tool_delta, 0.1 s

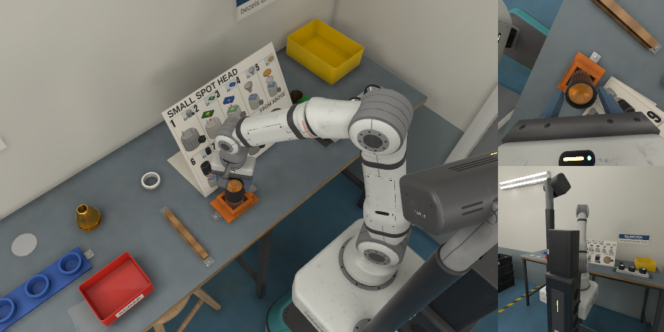R -35 1020 632, -1 100 0, -98 -1 18, 67. Base. Camera 1120, 1 83 56, 100 -1 0

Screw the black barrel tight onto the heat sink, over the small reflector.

R500500500500500488460 B500500500
